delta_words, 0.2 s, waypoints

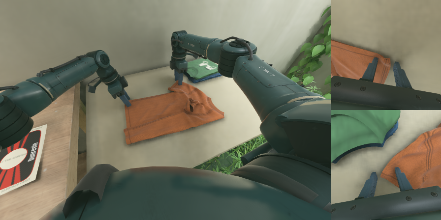R 72 411 592, 4 99 -10, 31 -11 -95, 44. L -177 411 428, 29 96 2, -30 8 95, 39. Base. Head -25 48. Camera 427, 0 74 67, 100 0 0

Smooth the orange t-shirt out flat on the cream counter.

R right 1 down 3 near 3 tipaway 0 close 8 L right 1 down 3 near 2 tipnear 1 close 5 B500500500 E501500
